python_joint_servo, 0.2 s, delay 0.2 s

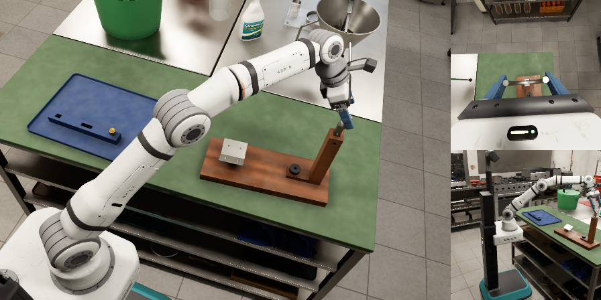R joints 35 41 45 -24 69 48, 621 -505 365, 10 -55 -83, -98 -19 0, 82. Torso joints 495. Base. Camera -197 -409 1124, 58 16 -80, 38 -92 10
arm.servo_j([0.619, 0.720, 0.791, -0.424, 1.211, 0.830])
arm.gripper.move(0.082)
torso.move(0.495)
base.move(0.000, 0.000, 0.000)

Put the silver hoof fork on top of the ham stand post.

arm.servo_j([0.618, 0.715, 0.828, -0.430, 1.182, 0.845])
arm.gripper.move(0.072)
